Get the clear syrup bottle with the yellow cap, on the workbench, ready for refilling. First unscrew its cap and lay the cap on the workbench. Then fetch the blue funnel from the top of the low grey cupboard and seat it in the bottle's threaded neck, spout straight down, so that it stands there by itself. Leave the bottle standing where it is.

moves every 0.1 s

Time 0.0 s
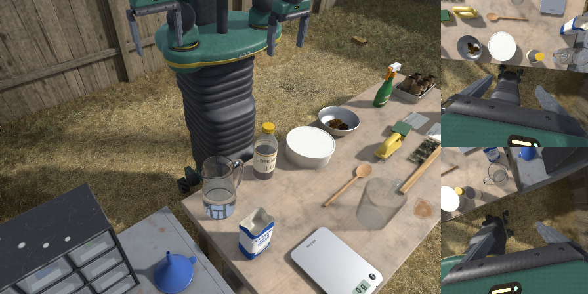C543 R456591454500600500413500450110e461520533 L552605479500600500413500450110e548527557

R501498502 L500499502
B499497503
B498489512
B496477525
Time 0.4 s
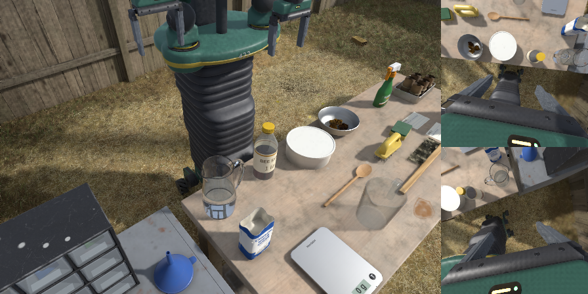C543 R458591453499600500415500448110e459520531 L553605480500600500415500448110e547527557

B495466537
B493456546
B492449554
B492443561
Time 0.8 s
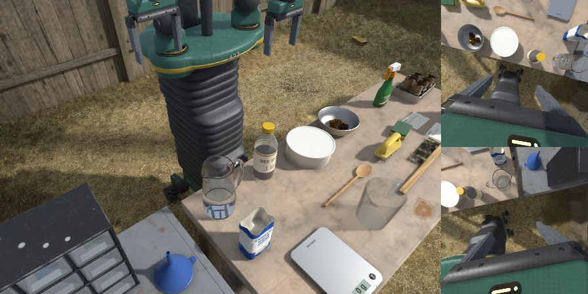C543 R457591440500600500424500435110e449520519 L547605481500600500424500435110e532527556

B492439566
L501499499 B492437569
B492437568
R502499501 B492440565
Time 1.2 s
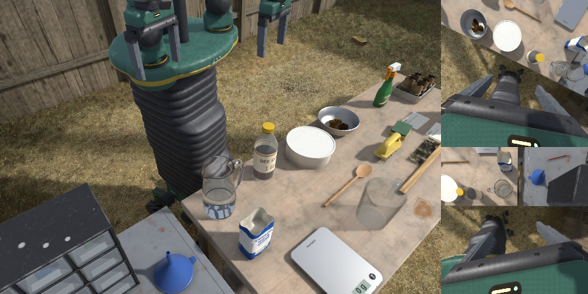C543 R460591424500600500437500422110e437520498 L541605481500600500437500422110e510527552

B493444561
B493450555
B494458546
B495467535
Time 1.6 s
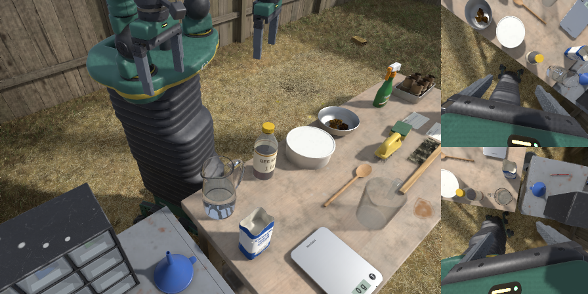C543 R466592408500600501452501412110e430520480 L535605479500600501452501412110e493527546

B496478524
B498489512
hold
hold
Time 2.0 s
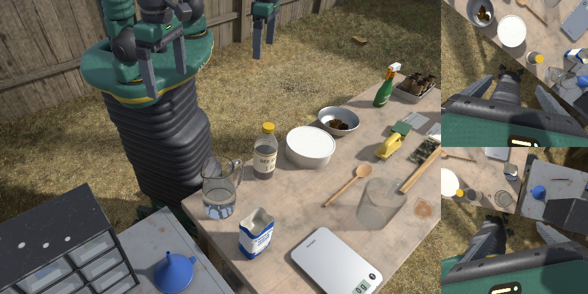C543 R468591406500600501455500411110e428520475 L535605480500600500455500411110e489526544

hold
hold
hold
hold
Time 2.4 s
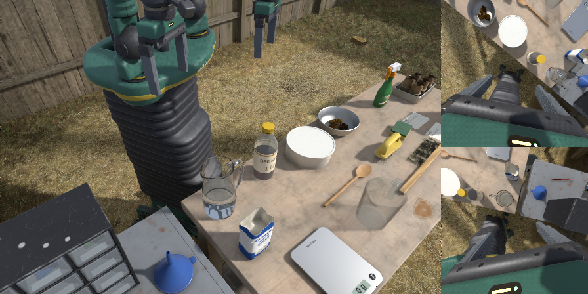C543 R468591408500600500455500411110e429520475 L535605481500600500455500410110e489527543

hold
hold
hold
hold
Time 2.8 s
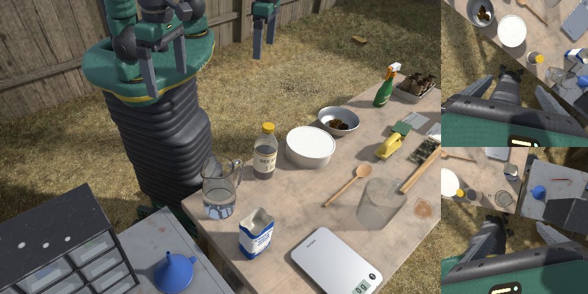C543 R468591406500600501455500411110e429520474 L534605480500600500455500411110e489527543

R504500505500503500460 L500505502498502498500
R508504507500508500460 L501514500495504496500
R514508510500513500464 L502525498491506493500
R520512513500518500500 L503536497488508490500
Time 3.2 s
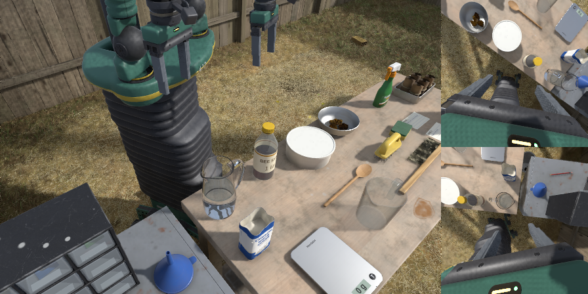C543 R471594408500600501446500416072e430520475 L535612479505600493451497413110e487525546

R526515517500523500500 L503545496484511487500
R530518519500527500500 L504551495482513485500
R533519519499529499500 L504554495481513485500
R532519519499529499500 L503554495481513485500
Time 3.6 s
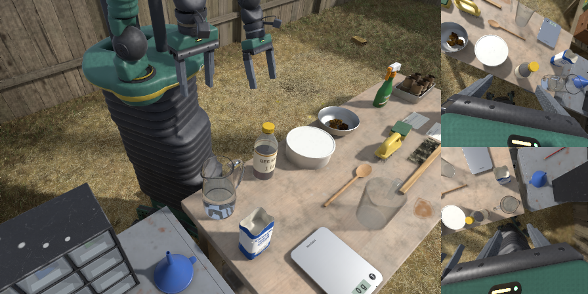C543 R484602415499600500418500443064e434520474 L537634476521592467434489425110e486524549

R530517518500527499500 L504551497482513484500
R529517517500525499500 L505547498483512484500
R530518517500526499500 L502546493482512485500
R531519518500528500500 L499548488481513486500
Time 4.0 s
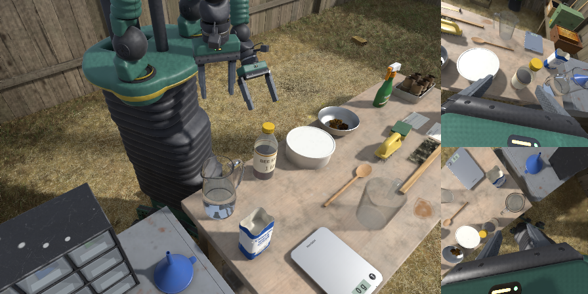C543 R497610422500600500402500478064e441521474 L539655474532575442419489442110e508534546

R530520518500529500500 L496548484480514485500
R530522518500528499500 L494547481480514485500
R529523517500528499500 L492543481481512486500
R527523517500529499500 L491538482484511487500
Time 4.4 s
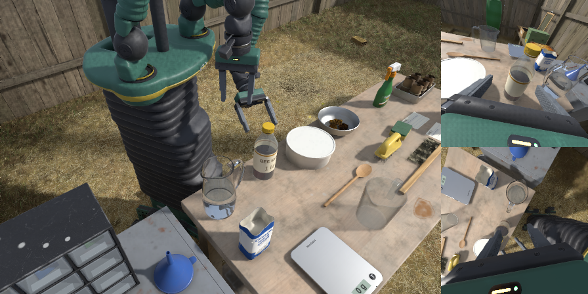C543 R512622430499600500403499526064e451524474 L537677464531546416407495463110e533567535

R526524517500529499500 L492529487488508490500
R527525517500528499500 L494519492492506493500
R527524517500528499500 L496510496495503496500
R527524517499529499500 L498503499498501499500
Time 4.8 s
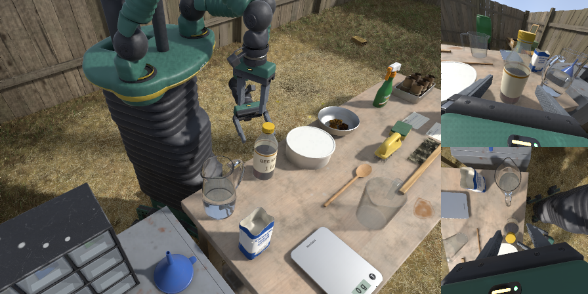C543 R524633437500600500423500564064e463529475 L535685461528534410404500470110e537587531

R528525516499529499500
R527525516500528499500
R525522515500526499500 L499499501
R522519513500523499500
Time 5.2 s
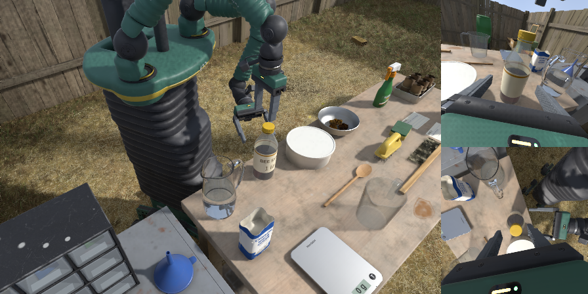C543 R535644444499600500454500589064e475537479 L535685461528534410404500470110e537587531

R516514510500517499500
R510509507500511499500
R505504504500506499500
hold
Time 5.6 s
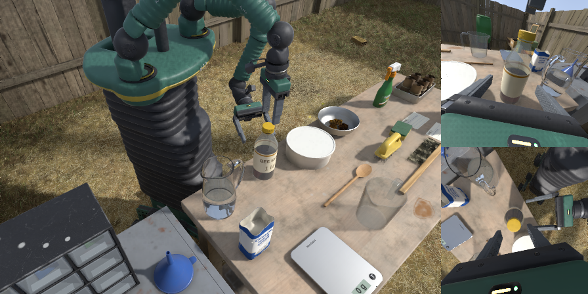C543 R540648446500600500468500595064e480541481 L535685461528534410404500471110e537587531

hold
R499498500500500500500
hold
L499498500
L499497500
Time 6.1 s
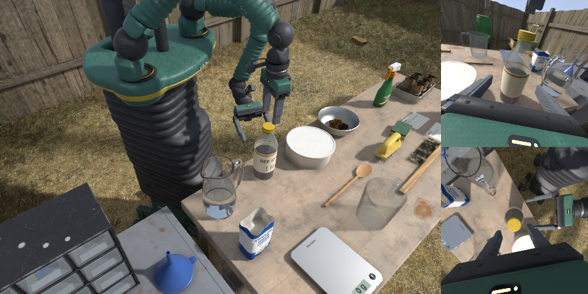C543 R540648446500600500468500595064e480541481 L535685461528534410404500470110e537587531

hold
hold
R498501501 L499500496
R498503500 L501501492
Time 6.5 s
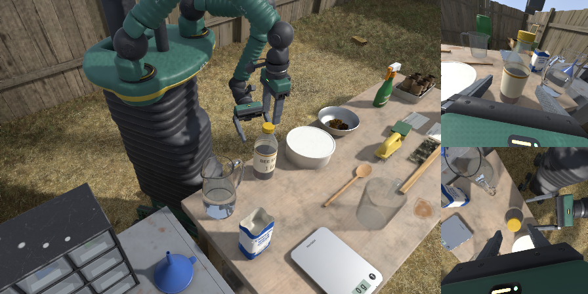C543 R540648446500600500468500595064e480541481 L535685460528534410404500471110e537587531

R498507500 L503503485
R498511499 L504505479
R497514499 L505508474
R497515499 L506509471
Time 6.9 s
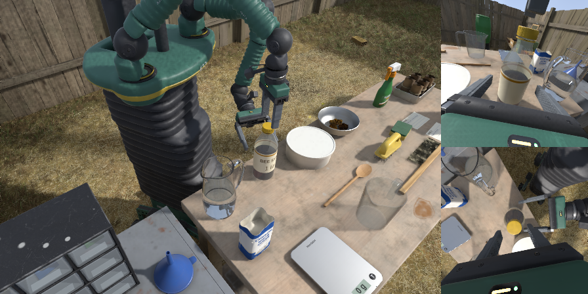C543 R539653446500600500468500595064e482543480 L537688452528534410404500471110e535590528

R497514500 L506508472
R497513500 L505506477
R497509500 L504504484
R498504500 L501502490
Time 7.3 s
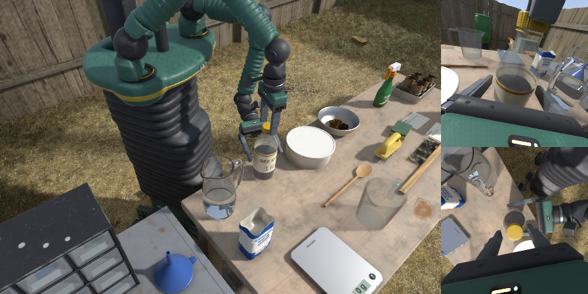C543 R539659445500600500468500595064e484545480 L540691441528534410404500471110e533594524

R499501501 L500500496
hold
hold
hold
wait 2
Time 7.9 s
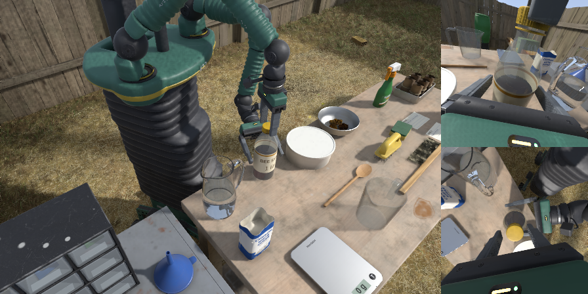C543 R539660445500600500468500595064e484545480 L540692440528534410404500471110e533594523

R498497501
hold
R498497501
hold
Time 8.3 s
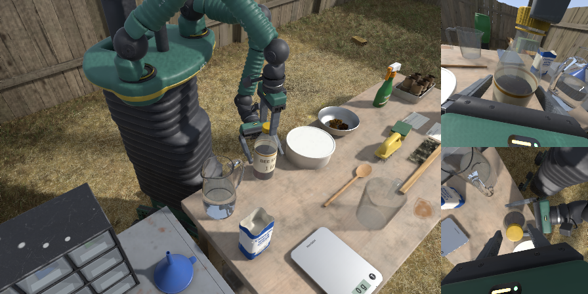C543 R538659445500600500468500595064e484545480 L540692440528534410404500471110e533594523

hold
R499499501500500499494 L499499500500500499494
hold
L499498501500500500494
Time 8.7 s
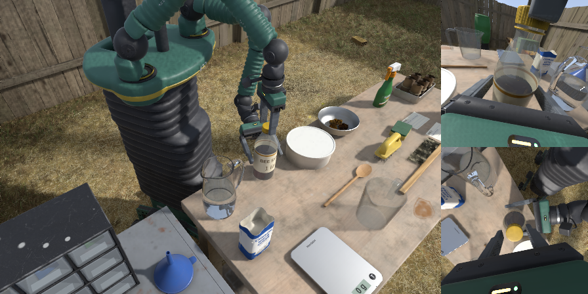C543 R538659445501600500468500595058e484545480 L540692440528534410404500471100e533594523

R499498500500500500494 L499498501
L499498501500500500494
R499499501500500500494
R499499501 L499499500500500500494
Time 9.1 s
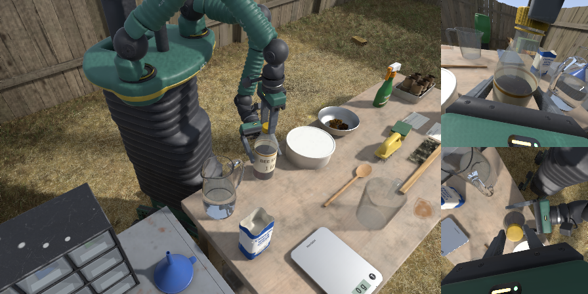C543 R538659445500600500468500595046e484545480 L540692440528534410404500471094e533594523

R499498501500500500494
L499498501500500500494
R499498501500500500494 L499498501
L497498500500501500494
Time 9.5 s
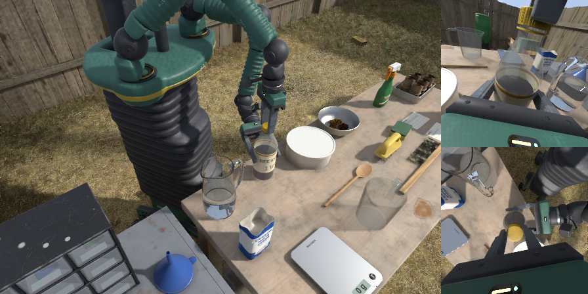C543 R538659445500600500468500595041e484545480 L541692440528534410405500470082e533594523

hold
hold
R500498501500495500500 L497498500500500500494
R500498501500488500500
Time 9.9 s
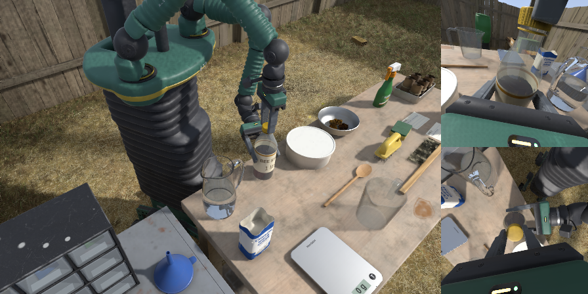C543 R538659445500600500464500593041e484545479 L541692440528534410405500470078e533594523

R499498501500478500500
R499498501500468499500
R499498501500457499500 L497498500500502500494
R499498501500449500500
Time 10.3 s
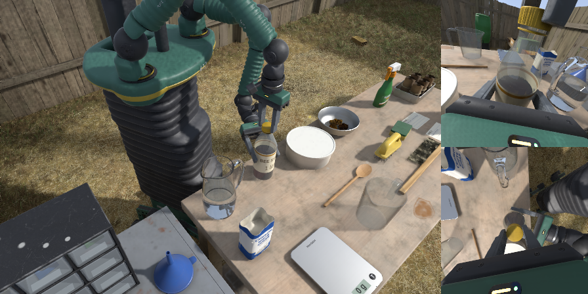C543 R538659445500600500429500570041e482544476 L541692440528534410405500470078e533594523

R500498501500446500500 L497498500500501500500
R499498501500445500500
R499498501500445500500
R499498502500445500500
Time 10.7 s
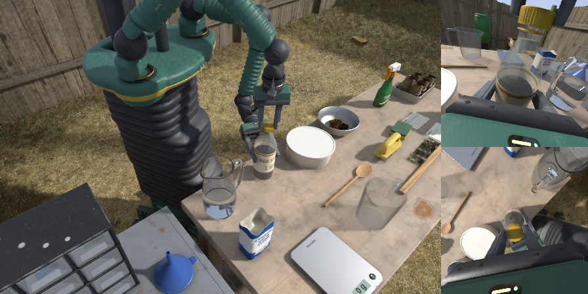C543 R538659445500600500400500497041e481543470 L540692440528534410404500471078e533594523

R498498502500446500500 L498498500500500500500
R498498501500446500500
R498498501500445500500
R498498501500445500500
